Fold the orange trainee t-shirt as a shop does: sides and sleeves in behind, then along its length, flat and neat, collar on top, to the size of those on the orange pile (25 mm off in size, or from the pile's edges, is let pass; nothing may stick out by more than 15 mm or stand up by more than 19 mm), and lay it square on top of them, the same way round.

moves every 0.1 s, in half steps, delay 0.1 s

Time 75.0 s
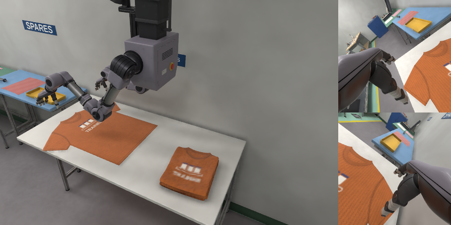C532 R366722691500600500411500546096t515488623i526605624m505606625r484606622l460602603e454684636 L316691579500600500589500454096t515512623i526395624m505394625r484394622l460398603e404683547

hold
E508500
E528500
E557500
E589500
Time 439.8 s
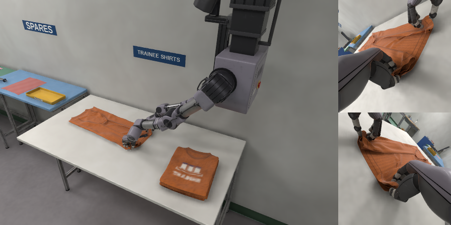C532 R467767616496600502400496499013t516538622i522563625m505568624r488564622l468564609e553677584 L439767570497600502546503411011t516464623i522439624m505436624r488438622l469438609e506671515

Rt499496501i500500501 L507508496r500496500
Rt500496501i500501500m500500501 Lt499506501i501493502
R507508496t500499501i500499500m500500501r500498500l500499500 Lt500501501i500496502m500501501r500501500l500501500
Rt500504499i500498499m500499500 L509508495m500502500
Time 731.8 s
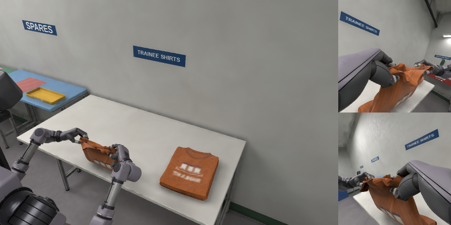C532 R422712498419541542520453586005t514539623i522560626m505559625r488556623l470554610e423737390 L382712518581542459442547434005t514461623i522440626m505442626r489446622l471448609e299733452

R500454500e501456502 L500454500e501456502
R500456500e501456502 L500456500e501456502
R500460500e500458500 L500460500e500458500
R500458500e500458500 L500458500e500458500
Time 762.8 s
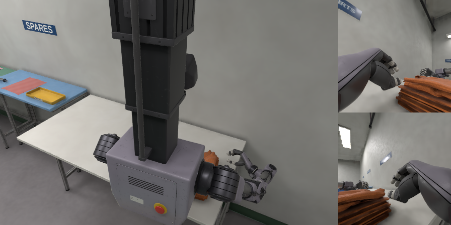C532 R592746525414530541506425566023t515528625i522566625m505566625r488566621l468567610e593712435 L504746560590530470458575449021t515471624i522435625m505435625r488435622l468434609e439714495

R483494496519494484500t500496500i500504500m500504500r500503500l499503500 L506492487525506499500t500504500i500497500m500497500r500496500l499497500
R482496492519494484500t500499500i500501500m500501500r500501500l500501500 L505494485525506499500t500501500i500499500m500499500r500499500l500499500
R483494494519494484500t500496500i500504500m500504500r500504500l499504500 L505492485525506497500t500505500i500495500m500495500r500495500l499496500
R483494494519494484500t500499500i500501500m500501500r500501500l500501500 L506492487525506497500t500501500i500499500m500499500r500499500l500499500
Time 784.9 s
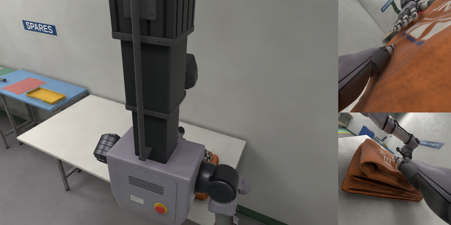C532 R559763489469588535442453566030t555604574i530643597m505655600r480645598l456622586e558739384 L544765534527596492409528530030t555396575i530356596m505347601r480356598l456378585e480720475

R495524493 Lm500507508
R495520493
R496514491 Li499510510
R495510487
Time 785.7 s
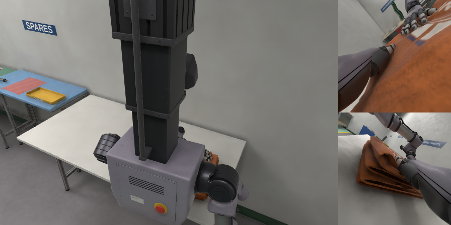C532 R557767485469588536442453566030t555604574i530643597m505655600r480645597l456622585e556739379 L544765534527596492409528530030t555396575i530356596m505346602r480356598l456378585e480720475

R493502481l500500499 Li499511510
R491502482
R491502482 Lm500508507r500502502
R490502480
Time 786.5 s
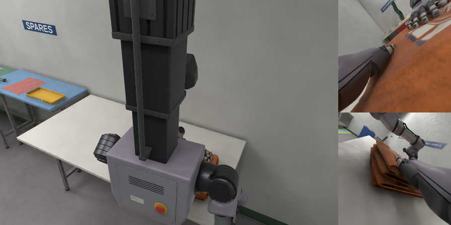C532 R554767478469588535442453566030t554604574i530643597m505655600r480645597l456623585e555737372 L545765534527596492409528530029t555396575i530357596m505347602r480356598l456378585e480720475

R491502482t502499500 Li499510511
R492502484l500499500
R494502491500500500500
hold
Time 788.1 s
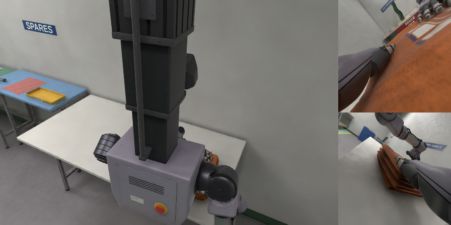C532 R551768469469588536442453567029t551606574i530644596m505655600r480645597l456623585e553734362 L545765534527596492409528530029t555396575i530357597m505347602r480356597l456378585e480720475

R490504480r500499501 Lr500501502
R492504480t504499500l500500499
R491504482r500498501
R491504482t505498500m500499500l500499501
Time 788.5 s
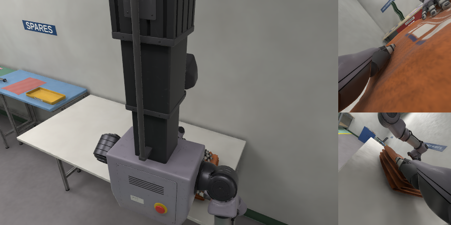C532 R549769465469588536442453566030t553605574i530644596m505655600r480645597l455623584e552733358 L545765534527596492409528530029t555396575i530357597m505347602r480355598l456378585e480720475

R490504480t502499500i500499502l500498502
R492502480m500498501l501498503
R492502480m500497502
R493504481i500498502m500497503r500499502
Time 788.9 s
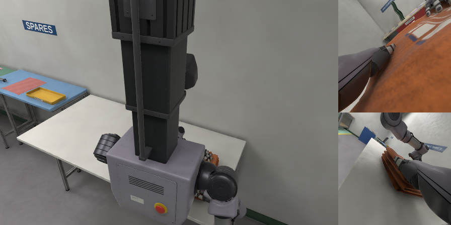C532 R548768462469588536442452566030t555604574i530644596m505654601r480645597l456622585e552731354 L545765534527596492409528530029t555396575i530357597m505347602r480355598l456378585e480720475

R491504482
R491504482m500497503
R493504481i500498501r500498502
R493504483m500498503
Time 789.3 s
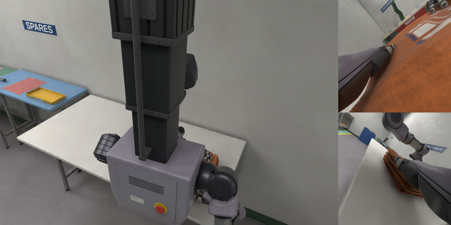C532 R546769459469588536443452567029t555604574i530643597m505652602r480645597l456622585e551730351 L544765534527596492409528530029t555396575i530357597m505347602r480355598l456378585e480720475

R493504483m500499502
R492504484r500499502 Lm500507507
R493506483
R493506483i500499501
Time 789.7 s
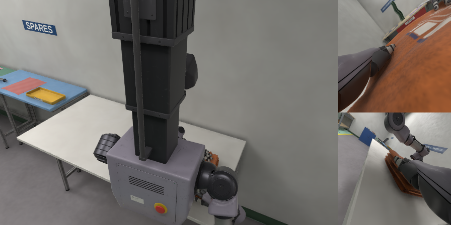C532 R545769456469588536442452566029t555604574i530642597m505653602r480645597l456622585e551728348 L545765534527596492409528530029t555396575i530357597m505347602r480355598l456378585e480720475

R494504485i500500501
Ri500501500
Ri500501499
Rr500497502
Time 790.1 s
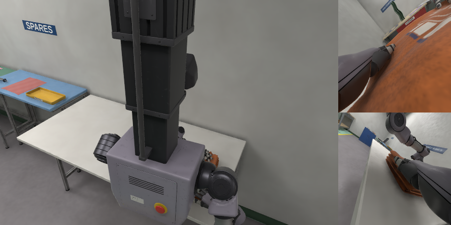C532 R545769455469588536442452566029t555604574i530643597m505653602r480645597l456622585e551727347 L545765534527596492409528530029t555396575i530357597m505347602r480355598l456378585e480720475

Lr500502501
R497500497m500499502r500497502l500498501 Lm500506507
R497490497
R499482496m500499502r500498503
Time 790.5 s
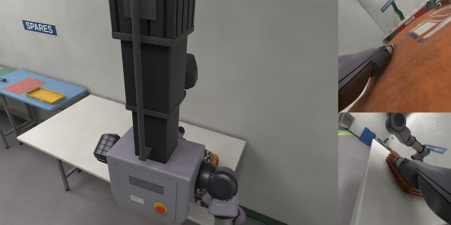C532 R545768455469588536442453566029t555604574i530643597m505653603r480643598l456621586e551727347 L544765534527596492409528530029t555396575i530357597m505346602r480356597l456378585e480720475

R499480496 Li498512512r500502502
R501478497m500501499r500501500l500501499
R506478500r500502498l500502499 Lr500502503
R515480500497498499500 Lm500507507
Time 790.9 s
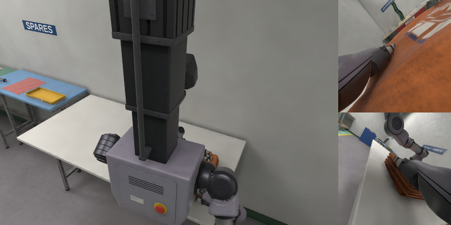C532 R545763454469588535442453567029t555604574i530643597m505653603r480644599l456621585e554726346 L544765534527596492409528530030t555396575i530356597m505346602r480356597l456378585e480720475

R525482503 Lr500501503
R536484503497496499500m500500499
R545484504499496498500
R550486506499496498500 Lr500501500
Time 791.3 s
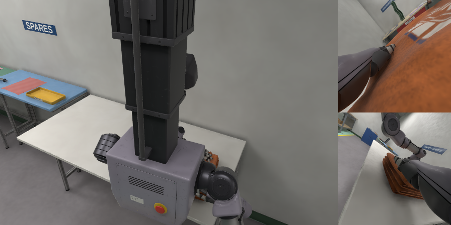C532 R553759455469589533440455566029t555604574i530643597m505653602r480645597l456622585e570722346 L544765534527596492409528530029t555396575i530357597m505347602r480355598l456378585e480720475

R550490506497496499500 Lr500500499
R551494510497494499500
R553498515499494498500 Lr500500499
R556502521499492496500
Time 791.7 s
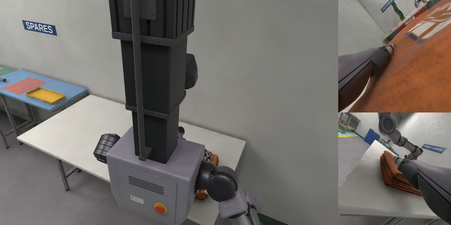C532 R565758458469590531437456564029t555604574i530643597m505653602r480645597l456622585e590715349 L545765534527596492409529530029t555396575i530357597m505347602r480356599l456378585e480720475

R555508524497492497500 Lr500500499
R555510525497492499500 Lr500500498
R555510524499492498500 Lr500500498
R555510524499490496500 L492518497r500500497
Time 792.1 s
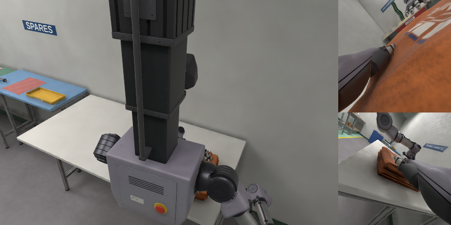C532 R577759463469591528432458560029t555604574i530643597m505653602r480645597l456622585e597715358 L545765534527596492409529530029t555396575i530357597m505347602r480356599l456378585e480720475

R548512524497490497500 Lm500506506r500499496
R539514523497494497500 Lr500497493
R527518519497496499500 Li498512511r500499497
R515522516 Lr500501501
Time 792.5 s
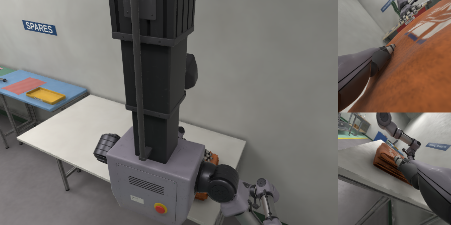C532 R586762468469592524428460557029t555604574i530643597m505653602r480645597l456622585e598719368 L544765534527596492409528530029t555396575i530357597m505347602r480353593l456378585e480720475

R505524513 Lr500502505
R503524512499498498500 Lr500502504
R503524512 Lr500502504
R500520511500498500500 Lr500501501
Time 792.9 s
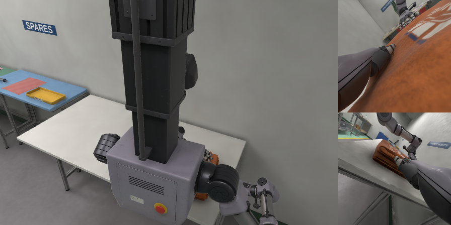C532 R588767471469592524427461556029t555604574i530643597m505653602r480645597l456622585e594723374 L544765534527596492409528530029t555396575i530357597m505347602r480355597l456378585e480720475

R500512504 Lr500500501
hold
hold
hold
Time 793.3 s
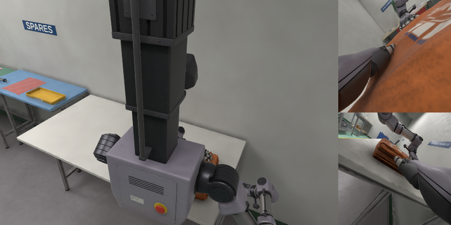C532 R588769472468592523427461556029t555604574i530643597m505653602r480645597l456622585e593724375 L544765534527596492409528530029t555396575i530357597m505347602r480355597l456378585e480720475

Lr500501501
hold
R497500497 Lr500502501
Lm500506507
hold
Lr500501502
hold
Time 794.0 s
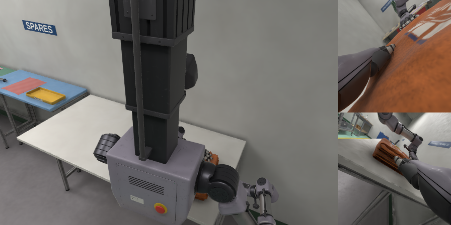C532 R588769472468592523427461556029t555604574i530643597m505653602r480645597l456622585e593724375 L544765534527596492409528530029t555396575i530357597m505347602r480356597l456378585e480720475

hold
hold
R497502499
R491500499
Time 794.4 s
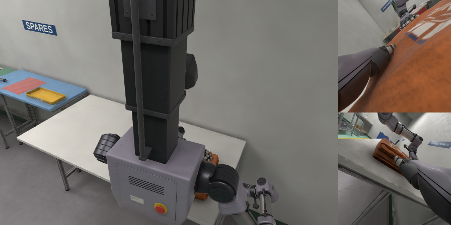C532 R588769472468592523427461556029t555604574i530643597m505653602r480645597l456622585e593724375 L544765534527596492409528530029t555396575i530357597m505347602r480355598l456378585e480720474

R487500501
R487500501 Lm500506506
R488500503
R488500503
